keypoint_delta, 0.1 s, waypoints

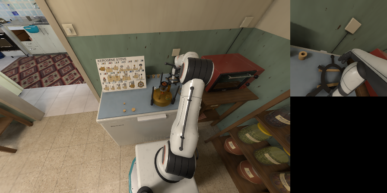R 303 646 808, 0 100 0, 38 0 93, 136, tips 21 -15 175, 34 148 177, 9 147 178, -14 57 94, -30 55 85. Base. Head -8 50. Camera 708, 0 77 64, 100 0 0

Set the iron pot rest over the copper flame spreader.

R499502499504500500500499502t500504501i500497500m500498500r500500500l500501499 B500499500 E499499
